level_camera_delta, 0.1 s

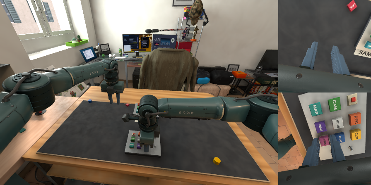R 31 441 283, 0 100 0, 11 0 99, 23. L -136 385 512, 0 100 0, 100 0 -10, 30. Base. Camera 491, 0 53 85, 100 0 0

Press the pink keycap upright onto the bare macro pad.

R500500500500500500510 L500500500 B500500500
